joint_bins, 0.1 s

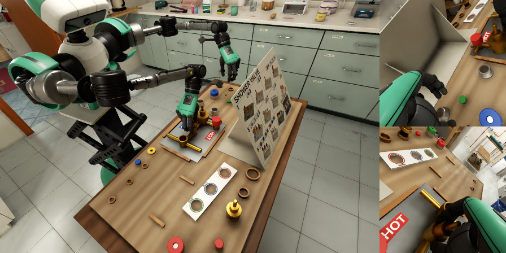R joints 106 2 -108 70 90 -111 161, 514 -29 71, 0 0 -100, -10 -100 0, 31, tips 17 24 124, 23 71 125, 6 68 125, -10 43 56, -22 42 51. L joints 95 62 -80 87 101 -61 -24, 595 272 144, 0 0 -100, -70 71 0, 47, tips 15 -15 124, 23 -77 125, 6 -78 125, -10 -40 66, -21 -39 59. Torso joints 205. Base. Camera 738 -545 604, -30 66 -69, 94 34 -8

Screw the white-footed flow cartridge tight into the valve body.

132 134 126 145 117 136 111 85 128 128 128 128 128 128 128 128 128 128 128 128 128 128 128 128 128 128 128 128 128 128 125 128 128 128 128 128 128 128 128 128 128 128 128 128 128 128 128 128 128 128
